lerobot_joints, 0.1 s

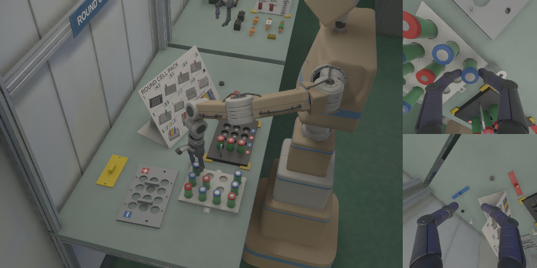R joints 125 29 -130 70 -68 27 -5, 533 -357 333, 24 -1 -97, -68 72 -17, 44, tips 0 -30 146, 0 30 147. L joints 88 30 -121 66 -59 11 -95, 459 344 65, 0 0 -100, 71 -70 0, 29, tips 0 23 146, 0 -22 147. Torso joints 597. Base. Camera 147 1421 1369, 18 -68 -71, -96 -26 0
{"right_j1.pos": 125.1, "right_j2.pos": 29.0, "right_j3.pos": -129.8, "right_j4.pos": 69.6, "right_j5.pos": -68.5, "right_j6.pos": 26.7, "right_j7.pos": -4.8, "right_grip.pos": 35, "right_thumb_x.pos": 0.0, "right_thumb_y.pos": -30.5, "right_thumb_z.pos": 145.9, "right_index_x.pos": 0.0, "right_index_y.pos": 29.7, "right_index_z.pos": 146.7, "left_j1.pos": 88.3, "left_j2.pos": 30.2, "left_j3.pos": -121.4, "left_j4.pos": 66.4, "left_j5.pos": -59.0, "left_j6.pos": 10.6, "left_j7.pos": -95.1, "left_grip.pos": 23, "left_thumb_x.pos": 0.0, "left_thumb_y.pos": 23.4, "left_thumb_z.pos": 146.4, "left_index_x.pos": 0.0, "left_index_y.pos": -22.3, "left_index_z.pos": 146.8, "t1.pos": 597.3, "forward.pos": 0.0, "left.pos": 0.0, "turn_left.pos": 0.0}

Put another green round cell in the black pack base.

{"right_j1.pos": 125.1, "right_j2.pos": 29.0, "right_j3.pos": -129.8, "right_j4.pos": 69.6, "right_j5.pos": -68.5, "right_j6.pos": 26.7, "right_j7.pos": -4.8, "right_grip.pos": 35, "right_thumb_x.pos": 0.0, "right_thumb_y.pos": -30.7, "right_thumb_z.pos": 145.9, "right_index_x.pos": 0.0, "right_index_y.pos": 29.7, "right_index_z.pos": 146.7, "left_j1.pos": 88.3, "left_j2.pos": 30.2, "left_j3.pos": -121.4, "left_j4.pos": 66.4, "left_j5.pos": -58.9, "left_j6.pos": 10.6, "left_j7.pos": -95.1, "left_grip.pos": 9, "left_thumb_x.pos": 0.0, "left_thumb_y.pos": 6.8, "left_thumb_z.pos": 140.4, "left_index_x.pos": 0.0, "left_index_y.pos": -1.2, "left_index_z.pos": 138.3, "t1.pos": 597.3, "forward.pos": 0.0, "left.pos": 0.0, "turn_left.pos": 0.0}
